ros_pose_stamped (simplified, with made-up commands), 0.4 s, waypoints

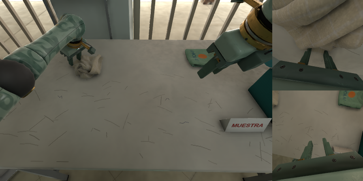R 462 -189 197, 32 12 -94, 37 -93 1, 34. L 750 312 16, 21 35 -91, -87 49 -1, 41. Base. Head 0 50. Camera 213 0 415, 64 0 -77, 0 -100 0
right_pose: {position: {x: 0.4624, y: -0.1892, z: 0.1969}, orientation: {x: -0.967, y: -0.187, z: -0.173, w: 0.029}}
right_gripper: {position: 0.0340}
left_pose: {position: {x: 0.7499, y: 0.3124, z: 0.0163}, orientation: {x: -0.493, y: 0.844, z: 0.101, w: 0.186}}
left_gripper: {position: 0.0408}
base: {forward: 0.0000, left: 0.0000, turn_left: 0.000}
head: {pan: 0.000, tilt: 0.872}

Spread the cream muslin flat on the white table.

right_pose: {position: {x: 0.4627, y: -0.1888, z: 0.1972}, orientation: {x: -0.967, y: -0.187, z: -0.173, w: 0.029}}
left_pose: {position: {x: 0.7505, y: 0.3125, z: 0.0117}, orientation: {x: -0.495, y: 0.843, z: 0.097, w: 0.187}}
left_gripper: {position: 0.0310}
base: {forward: 0.0000, left: 0.0005, turn_left: 0.000}
head: {pan: 0.001, tilt: 0.869}
